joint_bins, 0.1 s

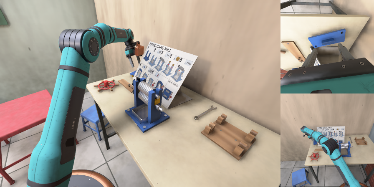R joints -22 35 64 -20 91 119, 921 259 84, -3 -38 -92, 99 -10 1, 69. Camera 134 -351 448, 68 50 -54, 58 -81 -1

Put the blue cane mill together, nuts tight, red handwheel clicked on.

128 128 128 128 128 128 161
